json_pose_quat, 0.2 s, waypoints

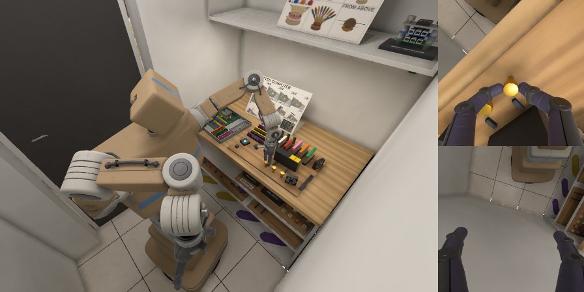R 404 -243 380, 0 0 -100, 0 100 0, 126, tips 0 -74 146, 0 74 147. L 353 439 57, 0 0 -100, -61 79 0, 20, tips 0 19 146, 0 -18 147. Base. Camera 560 -347 953, -40 59 -70, 84 54 -3
{"right": {"position": [0.404, -0.243, 0.380], "rotation": [0.001, 0.000, -1.000, 0.000], "gripper": 0.126, "thumb": [0.000, -0.074, 0.146], "index": [0.000, 0.074, 0.147]}, "left": {"position": [0.353, 0.439, 0.057], "rotation": [0.002, 0.323, -0.946, 0.002], "gripper": 0.020, "thumb": [0.000, 0.019, 0.146], "index": [0.000, -0.018, 0.147]}, "base": [0.000, 0.000, 0.000]}

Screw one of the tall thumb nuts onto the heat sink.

{"right": {"position": [0.405, -0.243, 0.380]}, "left": {"position": [0.353, 0.439, 0.056], "gripper": 0.004, "thumb": [0.000, 0.009, 0.142], "index": [0.000, -0.003, 0.141]}}
